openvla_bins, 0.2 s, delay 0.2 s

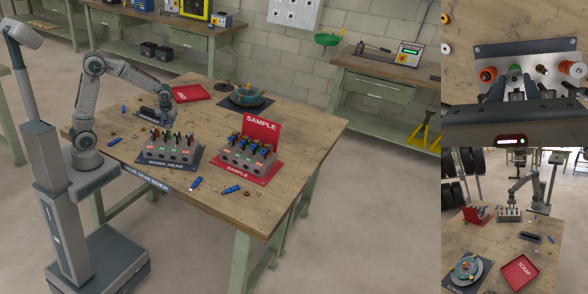R -295 -119 1832, -4 72 69, 99 14 -9, 34. Base. Camera 2050, 6 -83 -55

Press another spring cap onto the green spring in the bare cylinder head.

128 132 130 128 128 128 51 128 128 128
